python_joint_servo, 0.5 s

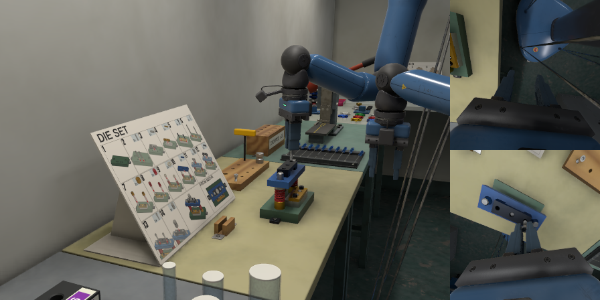R joints -32 5 107 0 -111 -169, 401 -18 170, 0 0 -100, 35 -94 0, 11. L joints -51 -31 130 0 -99 125, 183 88 132, 0 0 -100, -96 29 0, 44. Torso joints 807. Base. Camera 440 1158 450, 12 -96 -25, -99 -12 0
right.servo_j([-0.553, 0.083, 1.859, -0.002, -1.938, -2.947])
right.gripper.move(0.011)
left.servo_j([-0.898, -0.543, 2.273, -0.002, -1.728, 2.176])
left.gripper.move(0.044)
torso.move(0.807)
base.move(0.000, 0.000, 0.000)

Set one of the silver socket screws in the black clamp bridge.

right.servo_j([-0.551, 0.073, 1.803, -0.002, -1.871, -2.948])
right.gripper.move(0.000)
